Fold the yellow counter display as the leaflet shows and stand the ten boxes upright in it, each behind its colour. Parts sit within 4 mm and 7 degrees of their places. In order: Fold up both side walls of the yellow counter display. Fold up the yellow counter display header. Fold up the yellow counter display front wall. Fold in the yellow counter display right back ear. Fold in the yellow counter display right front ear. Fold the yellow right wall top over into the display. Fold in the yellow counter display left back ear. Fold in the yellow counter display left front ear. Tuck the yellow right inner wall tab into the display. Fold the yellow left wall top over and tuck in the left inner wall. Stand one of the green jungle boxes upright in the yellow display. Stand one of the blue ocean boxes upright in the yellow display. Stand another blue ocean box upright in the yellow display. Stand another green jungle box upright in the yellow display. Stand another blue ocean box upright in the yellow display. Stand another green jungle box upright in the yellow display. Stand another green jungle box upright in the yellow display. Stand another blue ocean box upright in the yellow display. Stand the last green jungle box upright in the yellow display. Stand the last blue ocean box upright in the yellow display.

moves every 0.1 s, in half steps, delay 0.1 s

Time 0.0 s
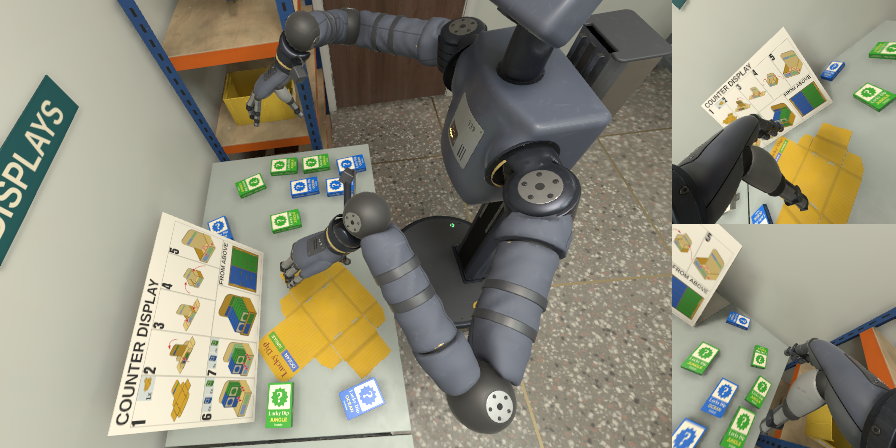C560 R449637413500600500401500490096t515488623i521606624m504606625r487607622l472604602e496624484 L476649314500600500599500510096t515512623i521394624m504394625r487393622l472396602e539633253

hold
B497500496
B488500486
B475501471
R508496506 L506496504 B463501456
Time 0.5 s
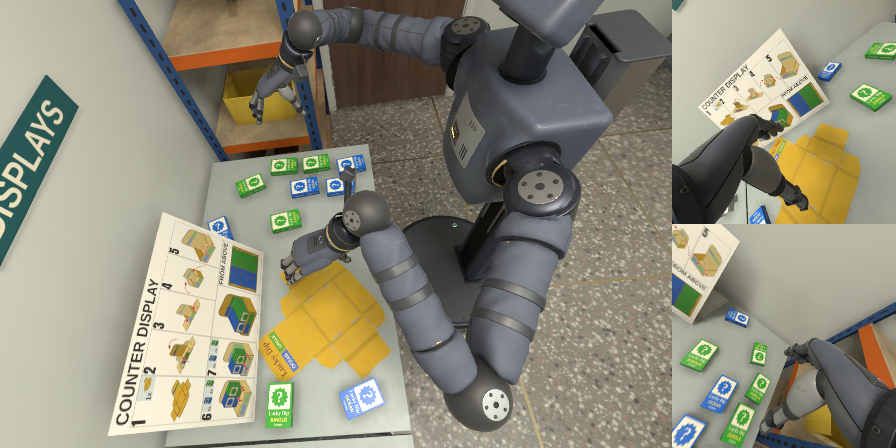C560 R452637416501600500400501492096t515488623i521606624m504606625r487607622l472604602e500624486 L476649316500600500600500508096t515512623i521394624m504394625r487393622l472396602e539633254

B453502445
R508496504 B445503436
L503498501 B439504429
R502498499 B436504426
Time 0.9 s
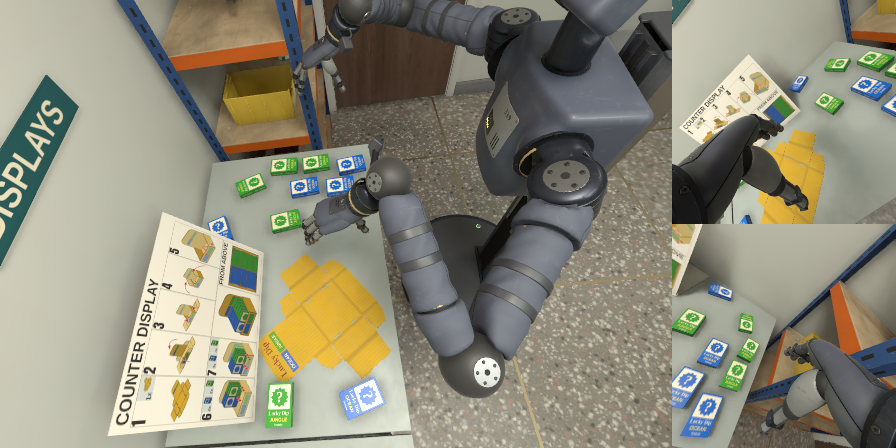C560 R476637437500600500400500507096t515488623i521606624m504606625r487607622l472604602e536624499 L486649334500600500600500493096t515512623i521394624m504394625r487393622l472396602e538633264

B436504426
B438504428
B442504433
B448503441
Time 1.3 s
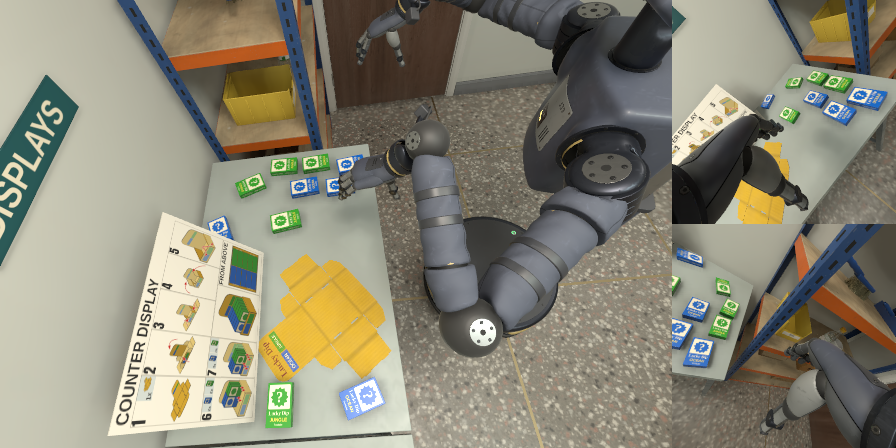C560 R524637462500600500405500531096t515488623i521606624m504606625r487607622l472604602e590624507 L508648360500600500595500469096t515512623i521394624m504394625r487393622l472396602e540633277

B457502452
B468502464
R493502498 L495504498 B481501478
L493504498
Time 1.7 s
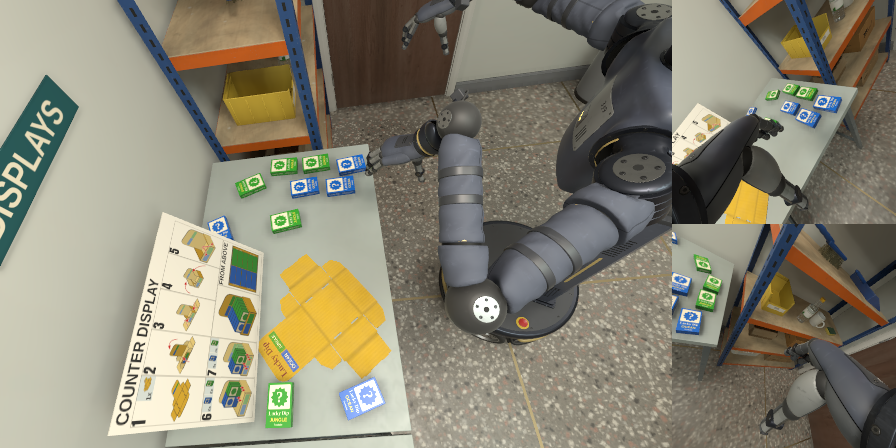C560 R552636470500600500410500544096t515488623i521606624m504606625r487607622l472604602e627624506 L523648372499600500590500456096t515512623i521394624m504394625r487393622l472396602e544633286

R491504499 B499501506
B501501515
B500501524
R503496497 L505498496 B500501534
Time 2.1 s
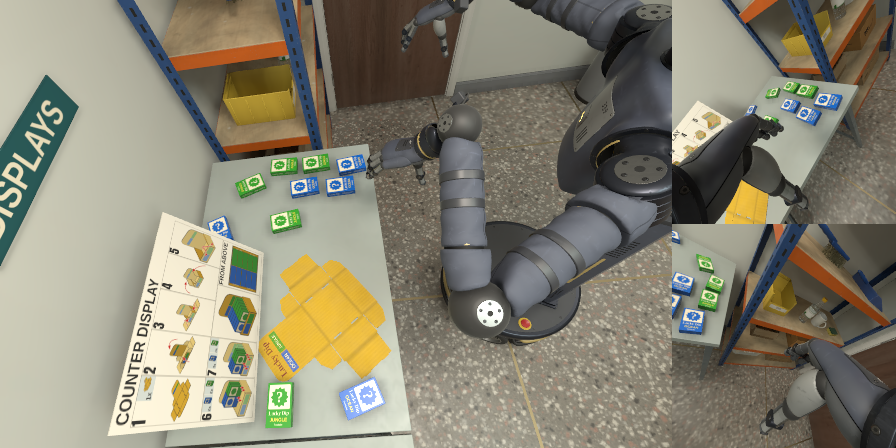C560 R549637467500600500409500541096t515488623i521606624m504606625r487607622l472604602e628624505 L522649368500600500591500459096t515512623i521394624m504394625r487393622l472396602e546633284

R501498496 B500501543
L499500496 B500501552
B500501559
B500501566
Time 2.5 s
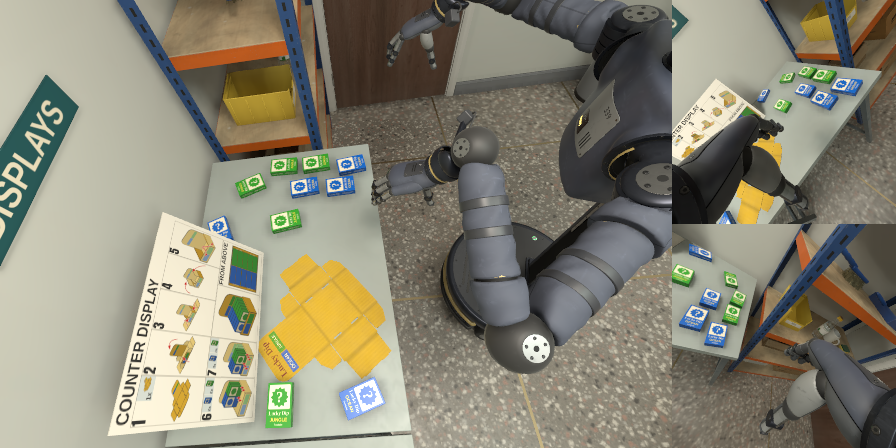C560 R537637452500600500404500529096t515488623i521606624m504606625r487607622l472604602e611624500 L524649350500600500596500471096t515512623i521394624m504394625r487393622l472396602e558633272

B500501571
R499498498 B499501576
R499500498 L501500497 B499501579
B500501582
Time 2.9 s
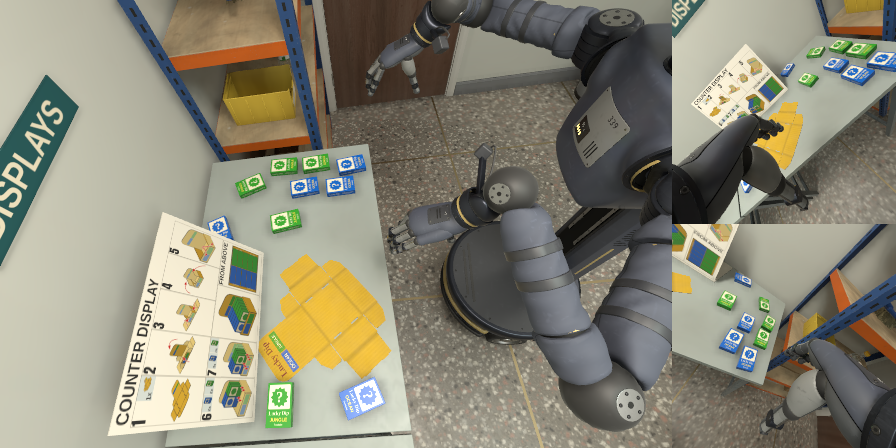C560 R522637425500600500400500508096t515488623i521606624m504606625r487607622l472604602e586624489 L532649323500600500600500492096t515512623i521394624m504394625r487393622l472396602e580633254

B500501583
B500501582
B499501580
B499501577
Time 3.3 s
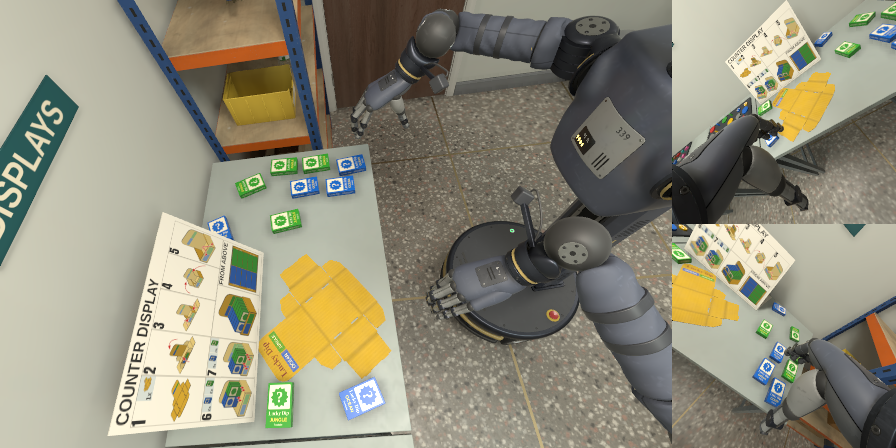C560 R513637391500600500401500483096t515488623i521606624m504606625r487607622l472604602e559624468 L547649294500600500599500517096t515512623i521394624m504394625r487393622l472396602e611633239

B499501574
B499501569
B499501562
L499500503 B500501555
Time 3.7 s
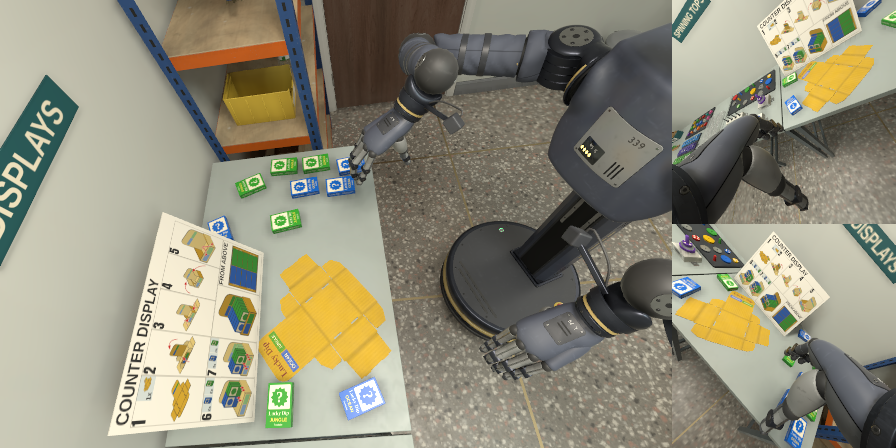C560 R512637364500600500406500465096t515488623i521606624m504606625r487607622l472604602e540624445 L564649275500600500594500535096t515512623i521394624m504394625r487393622l472396602e642633233

B500501547
R499500503 B499501538
B499501529
L499498503 B499501520
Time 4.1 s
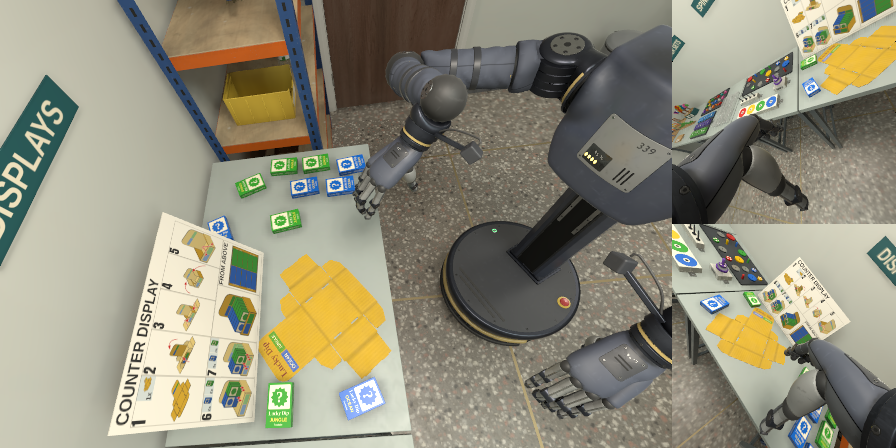C560 R515637342500600500413500451096t515488623i521606624m504606625r487607622l472604602e531624428 L580649262500600500587500549096t515512623i521394624m504394625r487393622l472396602e661633233

L499498503 B500501509
R499500503 B505501499
B517501491
L496502499 B532501480
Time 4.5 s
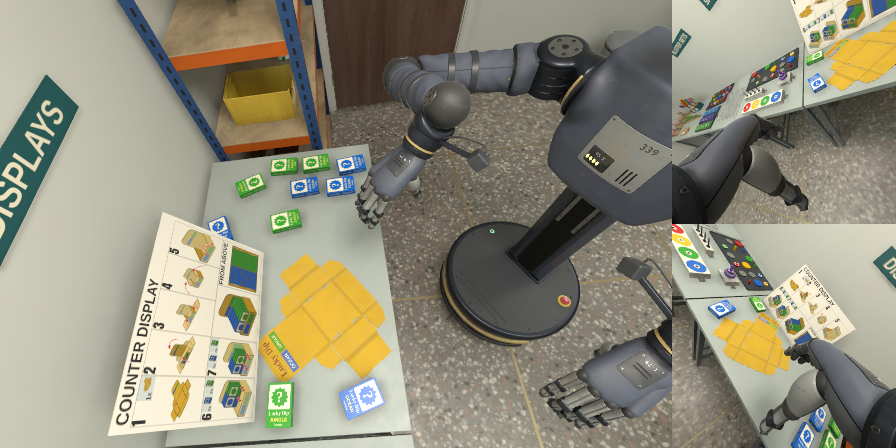C560 R516637338500600500414500448096t515488623i521606624m504606625r487607622l472604602e528624423 L583648260500600500585500552096t515512623i521394624m504394625r487393622l472396602e666633233

R492504496 B546499467
B554498459
B558498460
B556498463
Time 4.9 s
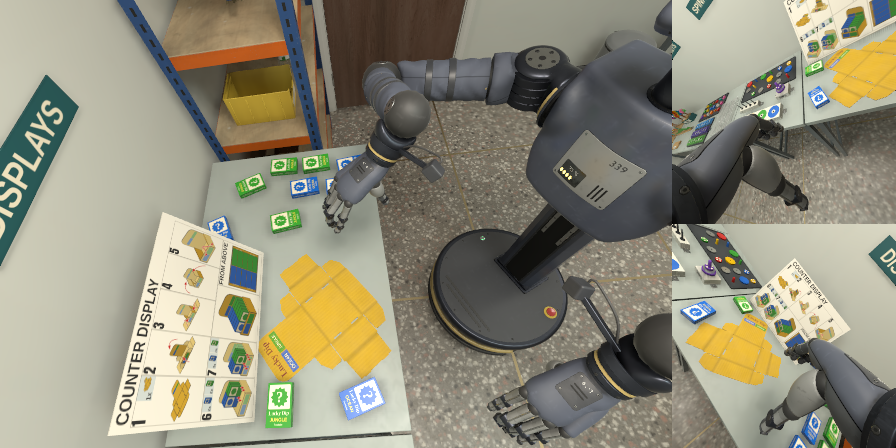C560 R496637336500600500411500454096t515488623i521606624m504606625r487607622l472604602e516624421 L558649254500600500588500547096t515512623i521394624m504394625r487393622l472396602e644633223

B549497466
B537498472
B522498483
R507496502
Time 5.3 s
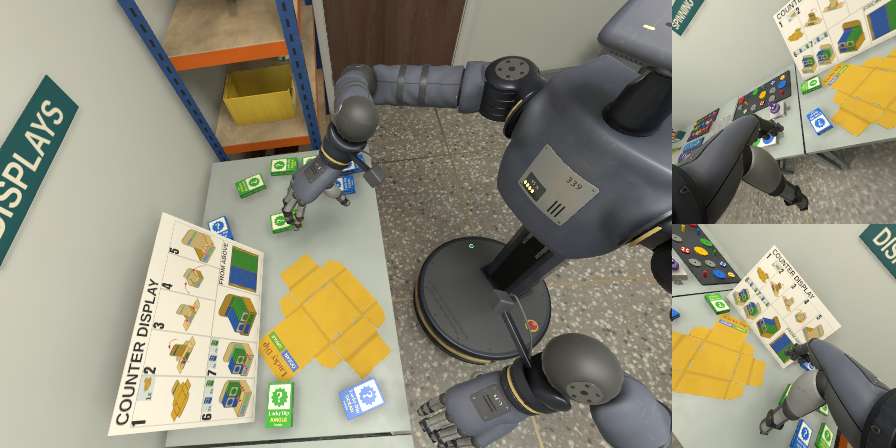C560 R478637338500600500408500460096t515488623i521606624m504606625r487607622l472604602e502624421 L534649252500600500591500540096t515512623i521394624m504394625r487393622l472396602e614633214

hold
hold
hold
hold
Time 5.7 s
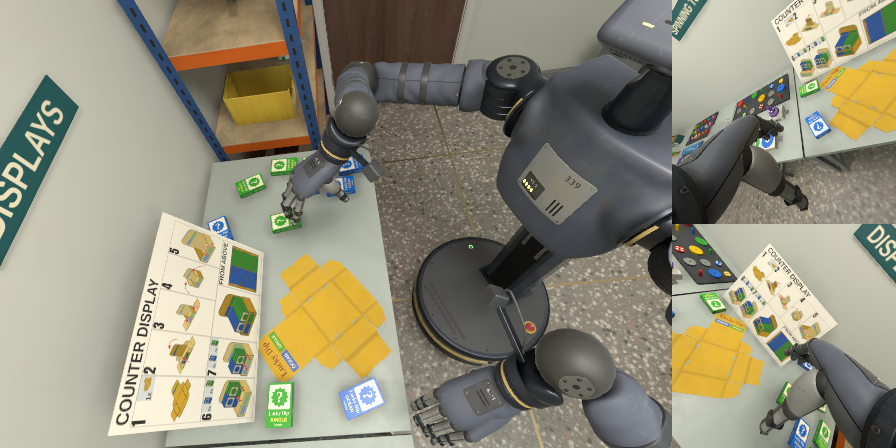C560 R477636340500600500408500461096t515488623i521606624m504606625r487607622l472604602e502624422 L532648254500600500592500539096t515512623i521394624m504394625r487393622l472396602e610633214

hold
hold
hold
hold
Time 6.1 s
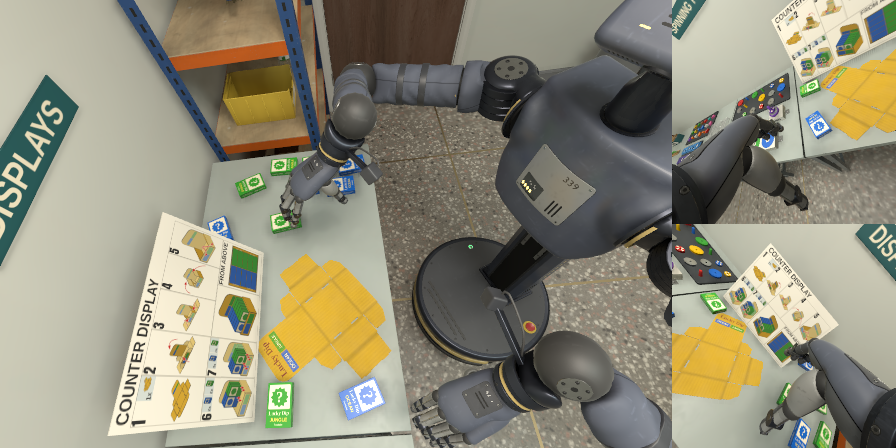C560 R477637340500600500408500461096t515488623i521606624m504606625r487607622l472604602e501624422 L532649253500600500592500539096t515512623i521394624m504394625r487393622l472396602e610633214

hold
B500500500
R502500499
R505502496497498497500
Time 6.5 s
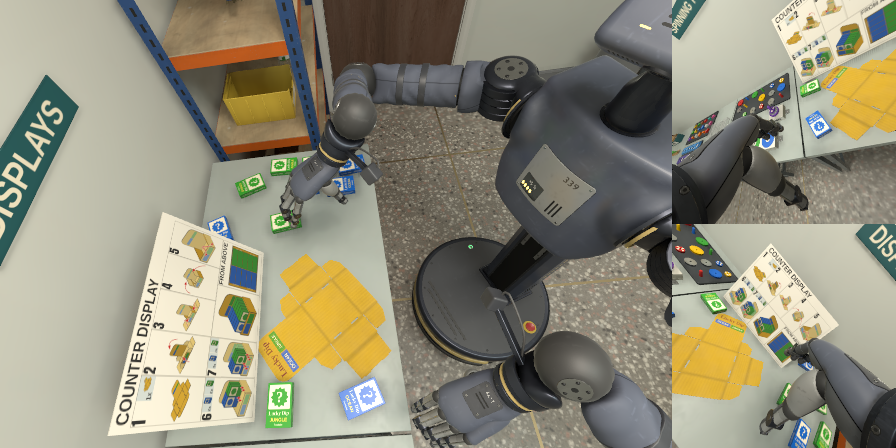C560 R477637339500600500408500461096t515488623i521606624m504606625r487607622l472604602e501624422 L532649253500600500592500539096t515512623i521394624m504394625r487393622l472396602e610633214

R507506491495496493500
R512512487492496490500
R517514481489494487500e502504506
R524516477487492481500e502506506
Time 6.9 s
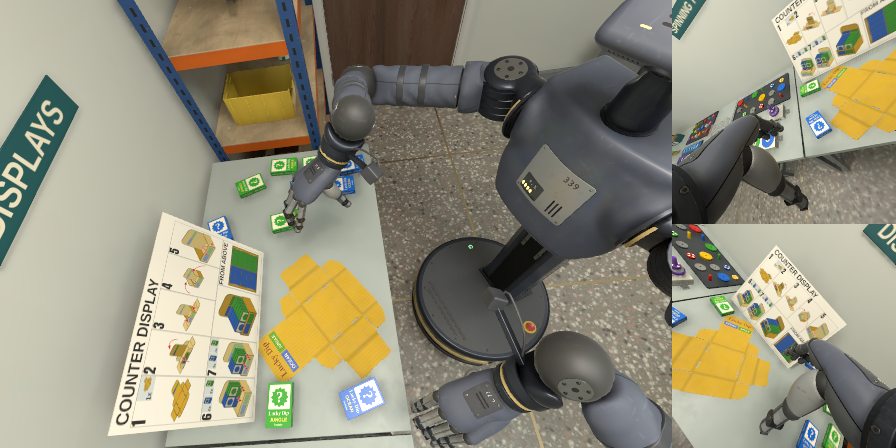C560 R479639337506600496409503458096t515488623i521606624m504606625r487607622l472604602e501625422 L532649253500600500592500539096t515512623i521394624m504394625r487393622l472396602e610633214

R530516472484490478500e503510508
R537518466480490473500e503516503
R540514464476490468500e504514505
R546510462472490463500e505518509
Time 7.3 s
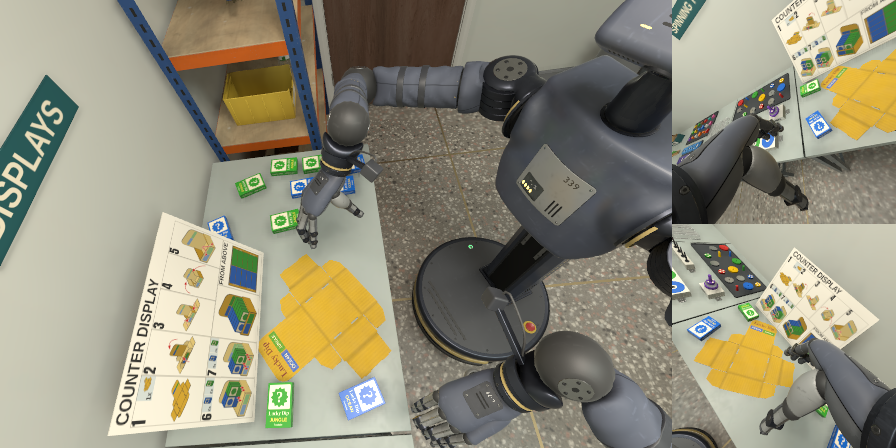C560 R485642331521597486413512452096t515488623i521606624m504606625r487607622l472604602e502627423 L532649253500600500592500539096t515512623i521394624m504394625r487393622l472396602e610633214

R550506461469492460500e506520511
R551496458467494454500e506524506
R551486458463496450500e508524510
R550476461462500446500e508524512
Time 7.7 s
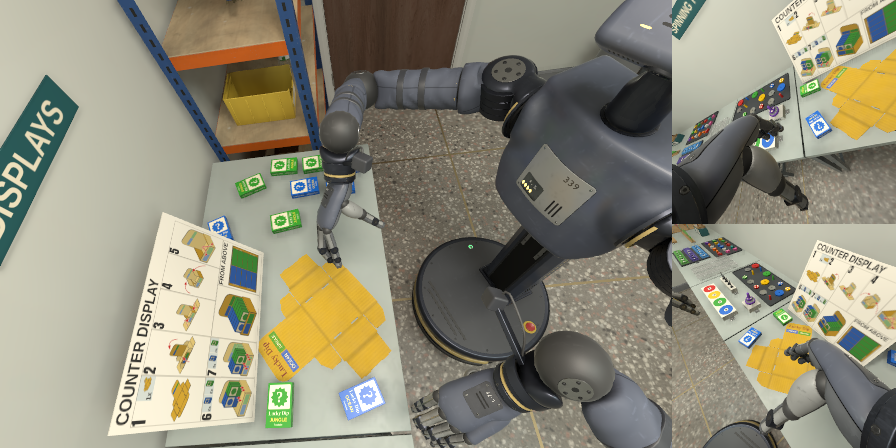C560 R498641321553578466423526442096t515488623i521606624m504606625r487607622l472604602e503631424 L532649253500600500592500539096t515512623i521394624m504394625r487393622l472396602e610633214

R544464463460504440500e510524516
R532450465458508434500e511526513
R517440471456512431500e512530511
R500430477454516425500e513530512
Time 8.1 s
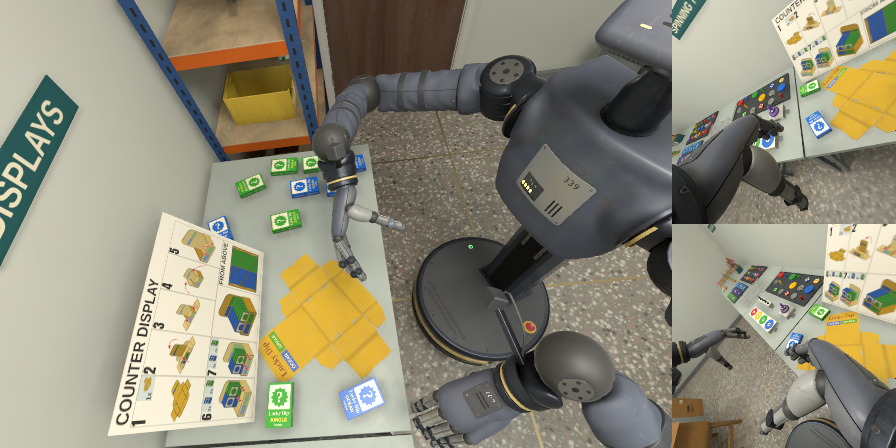C560 R507633313575541448434538435096t515488623i521606624m504606625r487607622l472604602e505636427 L532649253500600500592500539096t515512623i521394624m504394625r487393622l472396602e610633214

R481424481454520419500e513528512
R457422486456526412500e512526511
R435424491458530407500e511526507
R416432498461530401500e509524501
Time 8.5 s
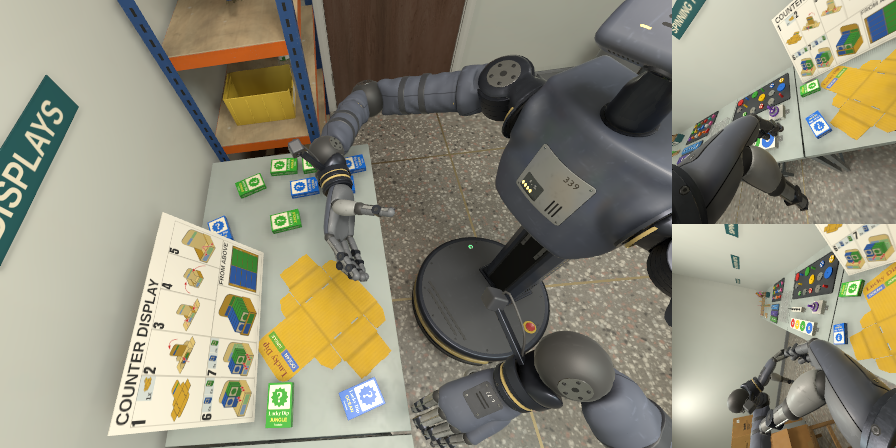C560 R501612308567467433453551428096t515488623i521606624m504606625r487607622l472604602e507642429 L532649253500600500592500539096t515512623i521394624m504394625r487393622l472396602e610633214

R406446499464530398500e506522494
R402464499468528397500e502520489
R408482497470526398500e500518481
R415502494472522397500e496514476
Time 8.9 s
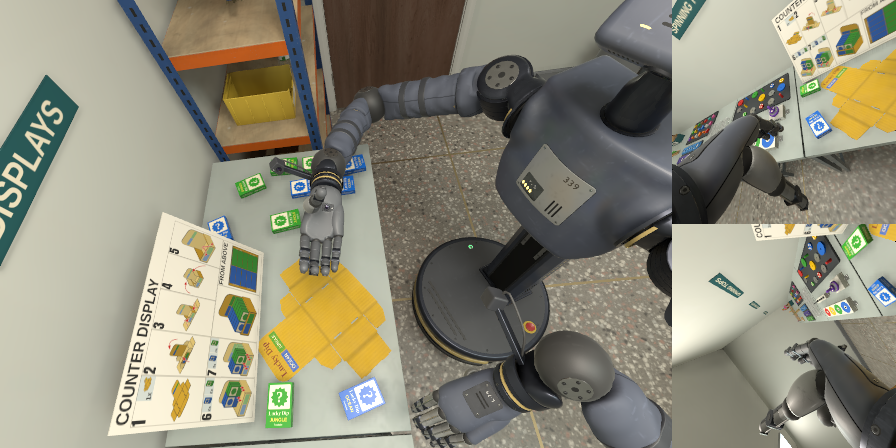C560 R479600308508421439478558422096t515488623i521606624m504606625r487607622l472604602e509647428 L532649253500600500592500539096t515512623i521394624m504394625r487393622l472396602e610633214

R429520491474520397500e494510472
R440540487476518398500e492510467
R452556485481518399500
R466572487483518400500
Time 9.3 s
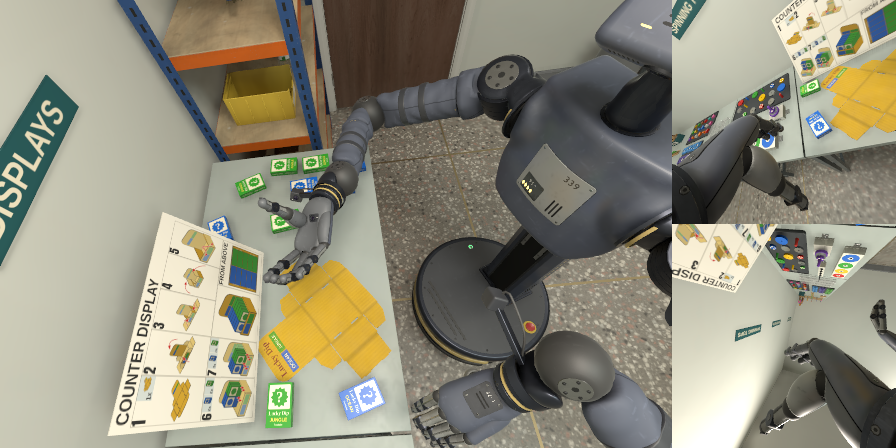C560 R463605307449427455504550413096t515488623i521606624m504606625r487607622l472604602e508649422 L532649253500600500592500539096t515512623i521394624m504394625r487393622l472396602e610633214

R478588491488520400500e492502467
R485608499494524400500e493500469
R494620508500526400500e492498473
R503626520509526406500e495498479
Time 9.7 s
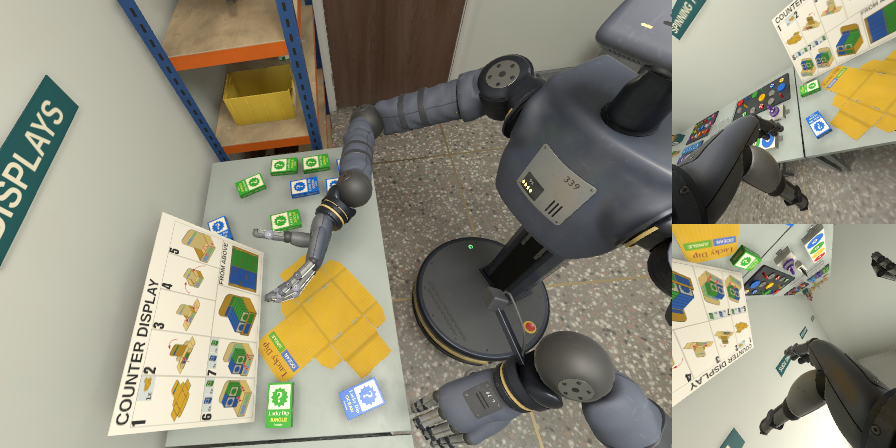C560 R455625305406479472521531407096t515488623i521606624m504606625r487607622l472604602e506650415 L532649253500600500592500539096t515512623i521394624m504394625r487393622l472396602e610633214

R508616529516522414500e495498487
R513600536517516422500e497496492
R520586539518512430500e497496499
R523570541518508436500e499494503
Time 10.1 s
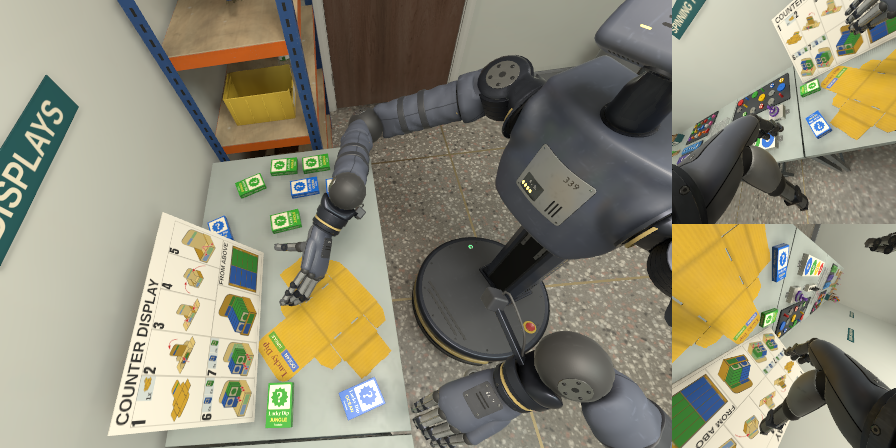C560 R458655313413548490524525406096t515488623i521606624m504606625r487607622l472604602e505650412 L532649253500600500592500539096t515512623i521394624m504394625r487393622l472396602e610633214

R527556539515504441500e499496504
R530544536512500445500
R534534535509498448500
R534522530506496451500
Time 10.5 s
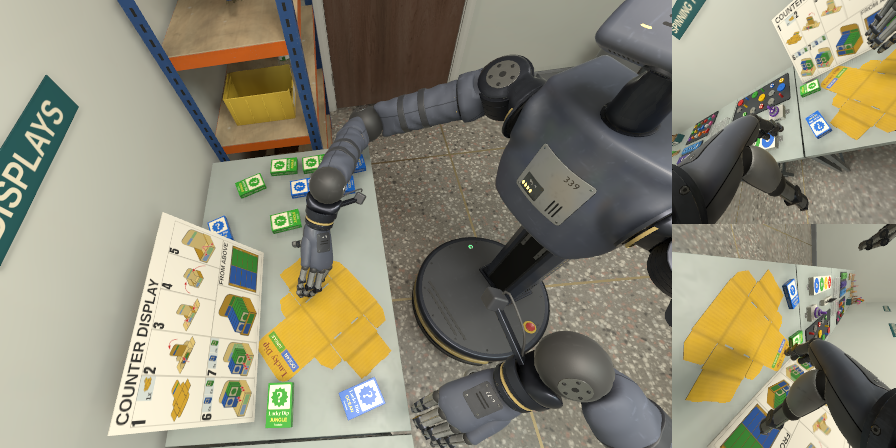C560 R465668321440580499533523408096t515488623i521606624m504606625r487607622l472604602e505649413 L532649253500600500592500539096t515512623i521394624m504394625r487393622l472396602e610633214

R535512528505494456500
R535504526504492458500
R533498522501492461500
R531494521499492466500e498494507
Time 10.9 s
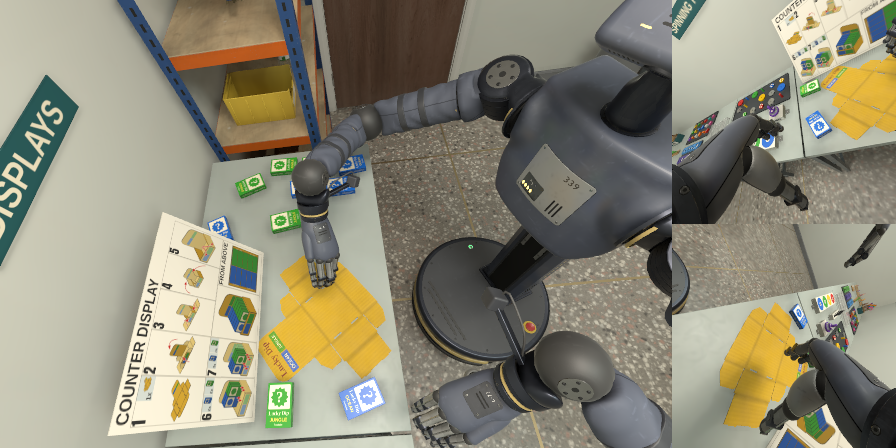C560 R474671327469595499543513411096t515488623i521606624m504606625r487607622l472604602e505649414 L532649253500600500592500539096t515512623i521394624m504394625r487393622l472396602e610633214

R528492518497492469500e499492509
R525488517499492473500
R522488513498492477500
R517488511497494480500
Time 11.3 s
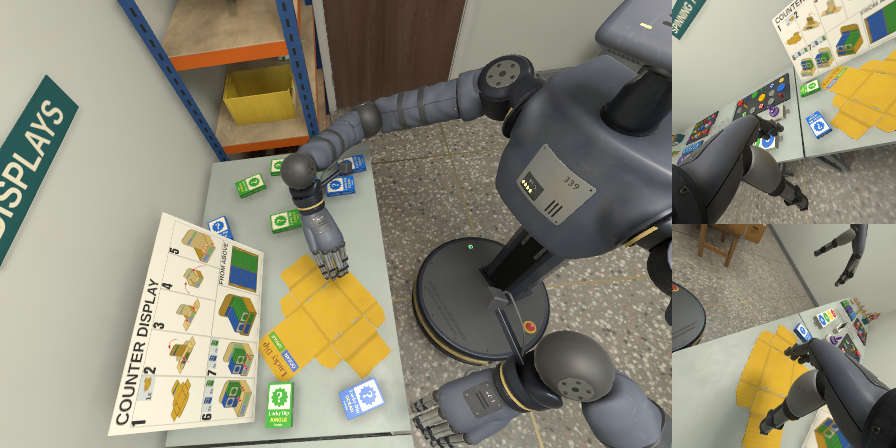C560 R480669331490599496550502414096t515488623i521606624m504606625r487607622l472604602e505648415 L532649253500600500592500539096t515512623i521394624m504394625r487393622l472396602e610633214

R514490510498496484500
R512490509498496488500
R509492507499496490500
hold
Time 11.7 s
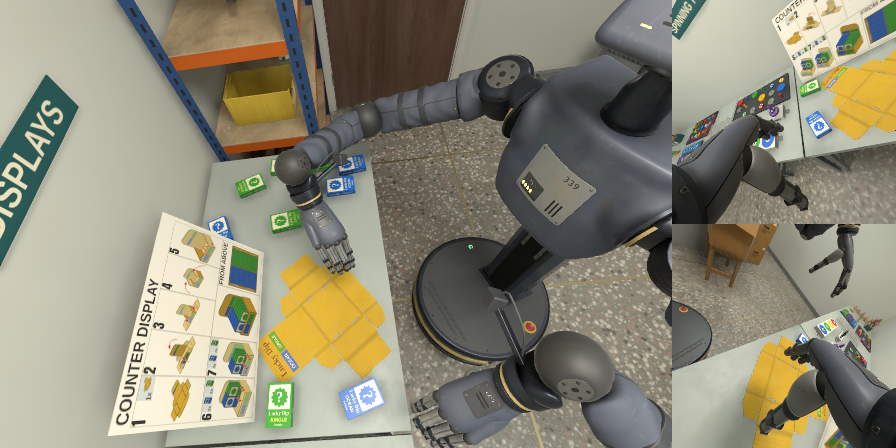C560 R484667333502600494553494415096t515488623i521606624m504606625r487607622l472604602e505648416 L532649253500600500592500539096t515512623i521394624m504394625r487393622l472396602e610633214

R503498501
R502498499499500498500
hold
R500500500500500500500
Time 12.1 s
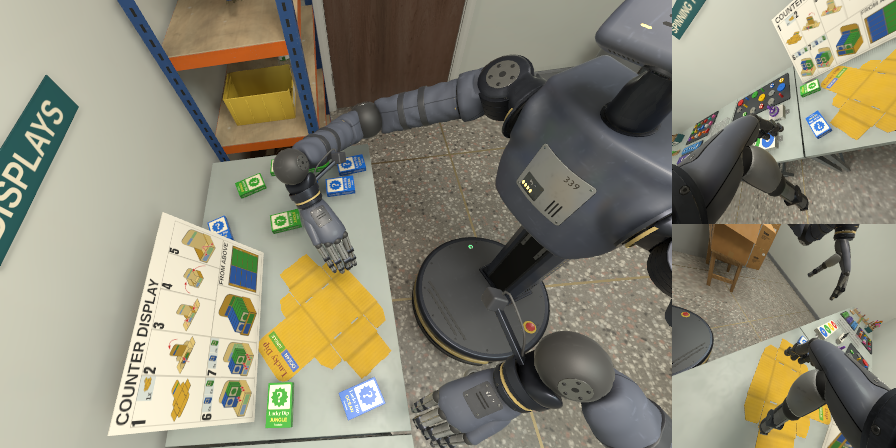C560 R484666333504600494553493416096t515488623i521606624m504606625r487607622l472604602e505648416 L532649253500600500592500539096t515512623i521394624m504394625r487393622l472396602e610633214

hold
Lm500502500
Li498500500m500519499r500511501l500502501
Li496500500m500544485r500542494l502524507
Li495500500m501556462r502564467l506554496
Lm502543456r503553447l507562468
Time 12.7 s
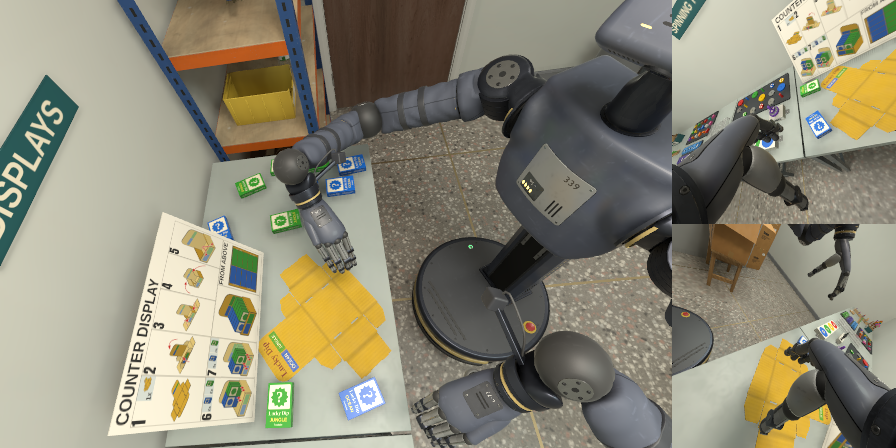C560 R484666333504600494553493416096t515488623i521606624m504606625r487607622l472604602e505648416 L532649253500600500592500539093t515512623i519394624m504414623r487408622l472401605e610633214

Li498500500m502520467r502525452l504540454
Lm501505486l502513464
Lm501501493r500500493
Lm500500495r500500498
